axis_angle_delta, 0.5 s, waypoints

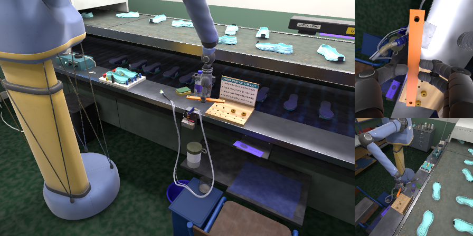R 248 -870 862, 0 0 -100, 100 3 0, 21, tips 0 -24 158, 15 20 160, -15 20 160. Base. Camera -1012 -1079 1562, 80 24 -55, 30 -96 1

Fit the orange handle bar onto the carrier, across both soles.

position: 3.1 14.7 1.0; rotation: 0.06 0.02 1.00 13.1; gripper: 0.8; thumb: 0.0 0.5 -0.2; index: 0.0 -0.4 -0.2; middle: 0.0 -0.3 -0.1
base: 0.0 0.0 -0.1
